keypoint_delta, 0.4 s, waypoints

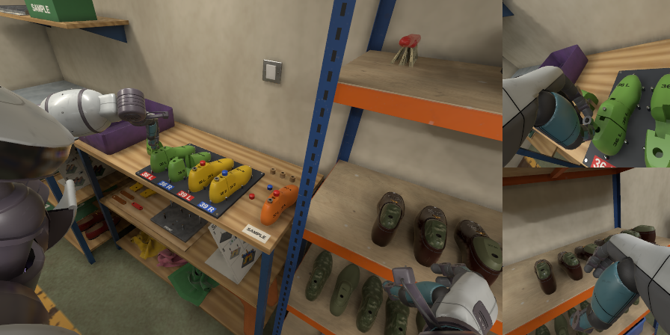R 325 432 273, 2 72 70, 97 -19 17, 80, tips 21 8 153, 30 108 155, 6 108 154. L -376 520 913, -4 100 9, 20 9 -98, 9, tips 21 -43 152, 30 -75 154, 6 -70 153. Base. Camera 1514, 2 57 82, 100 -4 0

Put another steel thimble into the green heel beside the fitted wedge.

R500500500495501499504499501t500500500i500500500m500500500 L495506501505498506509501487t502493498i500507498m500500500 B500500500
